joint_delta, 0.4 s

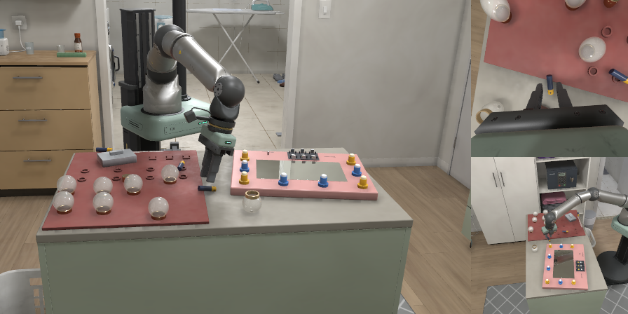R joints 30 62 31 50 -44 75 -80, 695 -265 50, -5 -25 -97, -98 19 0, 27. Torso joints 502. Base. Camera 1679 -988 563, -72 60 -35, 63 78 3

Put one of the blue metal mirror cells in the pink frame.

R504517502517483473518500 B500500500
